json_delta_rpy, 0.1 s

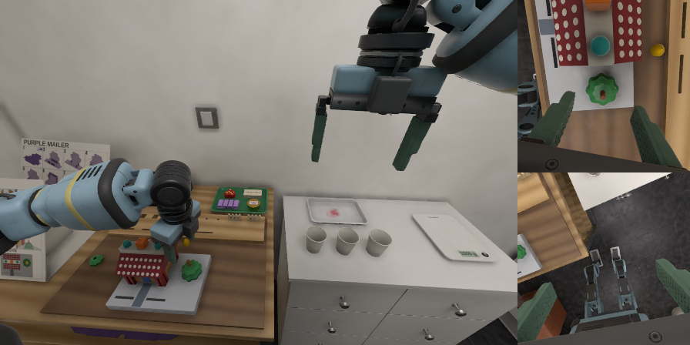R 426 -73 442, 0 0 -100, 0 -100 0, 110. L 405 279 153, 2 15 -99, 99 -13 0, 62. Base. Camera 141 19 580, 82 18 -54, 21 -98 0

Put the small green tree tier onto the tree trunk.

{"left": {"position": {"x": -0.9, "y": 17.4, "z": 14.2}, "rotation": {"roll": -0.5, "pitch": 0.1, "yaw": -0.3}}}
